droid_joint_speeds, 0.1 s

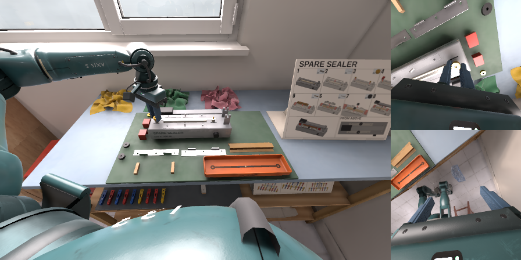R joints 143 70 -107 109 -61 115 -137, 337 -341 305, 0 1 -100, 0 -100 -1, 110. L joints 107 59 -107 103 -83 85 -156, 456 298 97, 1 0 -100, 31 95 1, 20. Torso joints 247. Base. Head 18 45. Camera 107 25 438, 67 22 -71, 31 -95 0

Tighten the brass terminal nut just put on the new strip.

[0.00, 0.00, 0.00, 0.00, 0.00, 0.00, 0.00, 0.00, 0.00, 0.00, 0.00, 0.00, 0.00, 0.00, -0.01, 1.00, 0.000, 0.000, 0.000, 0.00, 0.00, 0.00]
